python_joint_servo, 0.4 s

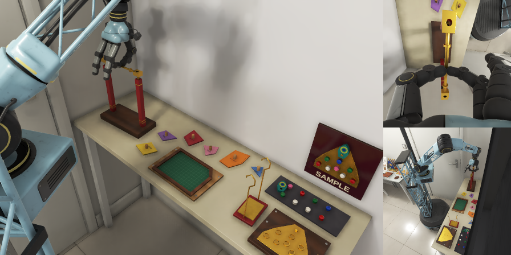R joints 43 52 62 102 132 -63 60, 698 2 1035, -9 4 -99, -92 38 10, 0, tips 0 -14 159, 30 95 176, 0 8 161, -30 95 176. Torso joints 585. Camera -355 -544 1635, 77 19 -61, 25 -97 1
arm.servo_j([0.749, 0.913, 1.089, 1.788, 2.308, -1.108, 1.047])
arm.gripper.move(0.000)
arm.move_thumb(0.000, -0.014, 0.159)
arm.move_index(0.030, 0.095, 0.176)
arm.move_middle(0.000, 0.008, 0.161)
arm.move_ring(-0.030, 0.095, 0.176)
torso.move(0.585)

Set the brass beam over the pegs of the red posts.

arm.servo_j([0.742, 0.925, 1.074, 1.792, 2.294, -1.091, 1.054])
arm.move_thumb(0.000, 0.004, 0.146)
arm.move_middle(0.000, -0.018, 0.142)
